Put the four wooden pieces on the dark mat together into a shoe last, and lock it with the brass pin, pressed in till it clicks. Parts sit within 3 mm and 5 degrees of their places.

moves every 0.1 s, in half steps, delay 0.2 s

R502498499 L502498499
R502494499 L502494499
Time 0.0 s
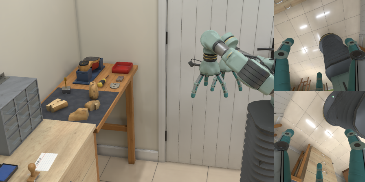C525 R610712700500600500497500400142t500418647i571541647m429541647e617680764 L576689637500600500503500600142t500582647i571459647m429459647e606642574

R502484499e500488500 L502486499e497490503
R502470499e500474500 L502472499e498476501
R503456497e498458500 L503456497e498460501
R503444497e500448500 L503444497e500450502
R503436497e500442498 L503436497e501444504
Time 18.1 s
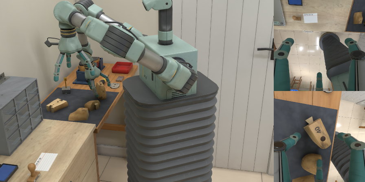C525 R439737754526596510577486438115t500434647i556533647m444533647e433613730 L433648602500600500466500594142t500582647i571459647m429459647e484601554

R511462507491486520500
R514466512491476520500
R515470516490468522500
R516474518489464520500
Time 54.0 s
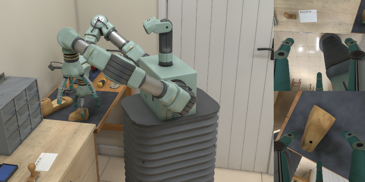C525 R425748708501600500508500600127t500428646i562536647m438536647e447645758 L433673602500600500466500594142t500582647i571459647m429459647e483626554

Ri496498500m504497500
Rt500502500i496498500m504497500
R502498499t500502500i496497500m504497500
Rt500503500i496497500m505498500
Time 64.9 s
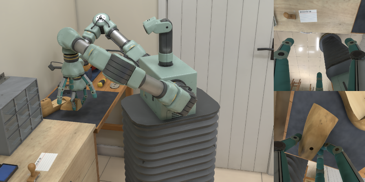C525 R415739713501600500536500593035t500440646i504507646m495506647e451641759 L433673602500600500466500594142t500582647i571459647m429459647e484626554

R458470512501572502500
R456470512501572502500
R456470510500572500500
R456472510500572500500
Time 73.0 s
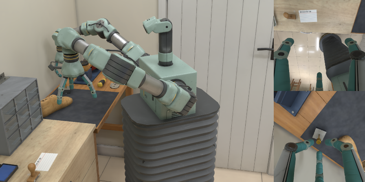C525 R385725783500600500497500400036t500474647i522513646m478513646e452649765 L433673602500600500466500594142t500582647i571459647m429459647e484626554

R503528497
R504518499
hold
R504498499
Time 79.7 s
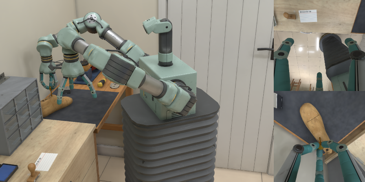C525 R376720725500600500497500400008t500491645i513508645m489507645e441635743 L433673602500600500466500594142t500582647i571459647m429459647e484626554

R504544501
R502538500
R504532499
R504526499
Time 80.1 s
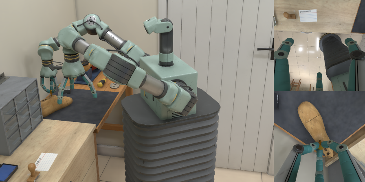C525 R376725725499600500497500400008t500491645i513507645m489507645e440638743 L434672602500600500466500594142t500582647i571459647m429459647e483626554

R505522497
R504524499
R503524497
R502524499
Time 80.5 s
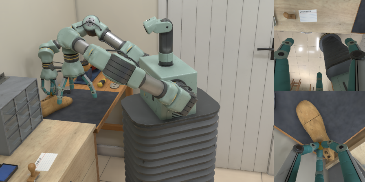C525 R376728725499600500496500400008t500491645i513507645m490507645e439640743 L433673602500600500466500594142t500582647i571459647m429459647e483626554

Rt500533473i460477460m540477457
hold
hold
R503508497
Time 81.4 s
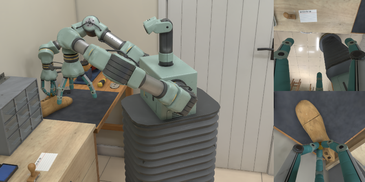C525 R376729725500600500496500400010t500490645i514507645m489506646e438640743 L433673602500600500466500594142t500582647i571459647m429459647e483626554

Rt500497499i502502499m497502499
Rt500485500i511508500m488507500
Rt500477500i515509501m485509501
R504496499t500483501i511507501
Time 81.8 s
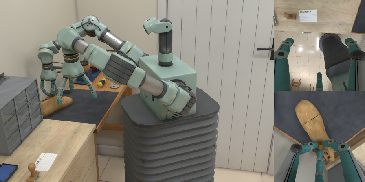C525 R376729725500600500497500400017t500486645i516509645m486508645e438640743 L433673602500600500466500594142t500582647i571459647m429459647e484626554

Rt500492501i505503501m493504501
hold
hold
R502492499
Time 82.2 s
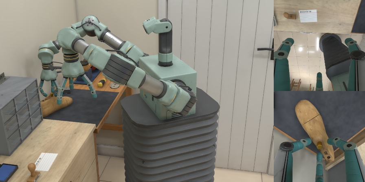C525 R376729725500600500497500400050t500466646i529517646m472516646e439639743 L433672602500600500466500594142t500582647i571459647m429459647e484626554

R502484499
R504470499
R507446498
R513424497t500496500i504502500m495502500
R524408494t500490500i509505500m491505500e527460500
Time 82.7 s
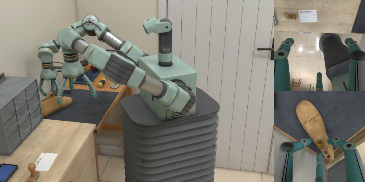C525 R376726725500600500497500400050t500467646i528517646m472517646e440637743 L433673602500600500466500594142t500582647i571459647m429459647e484626554

R535404492t500491500
R541412492
R539422493
R531442493
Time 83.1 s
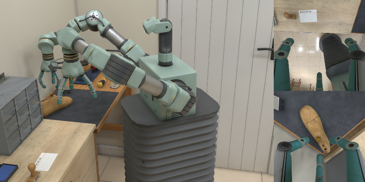C525 R379714724499600500497500400065t500459646i535520646m465520646e444632744 L433673602500600500466500594142t500582647i571459647m429459647e484626554

R520460495
R514478495
R507490498
hold
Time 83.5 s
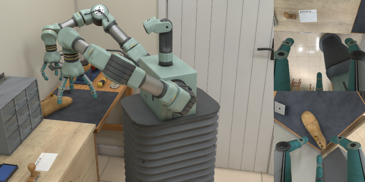C525 R385702723499600500496500400070t500457646i537521646m463521646e451625745 L433673602500600500466500594142t500582647i571459647m429459647e483626554

hold
hold
hold
hold
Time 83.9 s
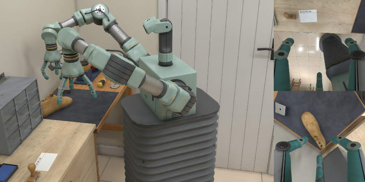C525 R385702723500600500497500400070t500457646i537521646m463521646e451625745 L433673602500600500466500594142t500582647i571459647m429459647e483626554

hold
hold
hold
hold
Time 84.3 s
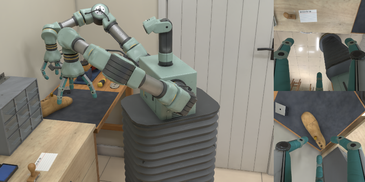C525 R385702723500600500496500400070t500457646i537521646m463521646e451625745 L433673602500600500466500594142t500582647i571459647m429459647e484626554

hold
hold
hold
hold
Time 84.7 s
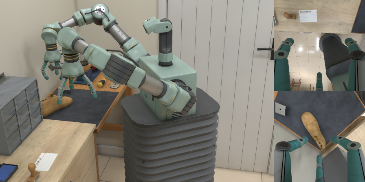C525 R385702723500600500497500400070t500457646i537521646m463521646e451625745 L433673602500600500466500594142t500582647i571459647m429459647e484626554

done
